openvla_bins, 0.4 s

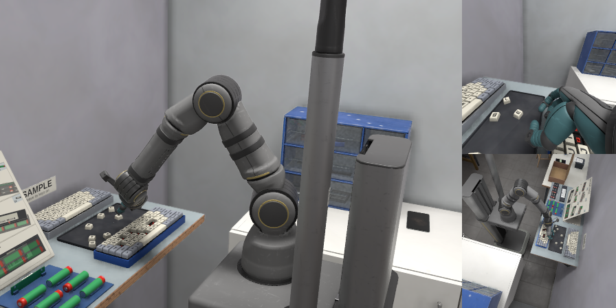R -289 156 1381, -56 61 57, 56 -22 80, 10, tips 14 23 91, 14 56 91, 5 36 62. Base. Camera 635, 4 -95 -31

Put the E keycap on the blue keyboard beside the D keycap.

118 136 154 135 139 138 33 128 128 128 128 128 128 128 128 128 128 128 128
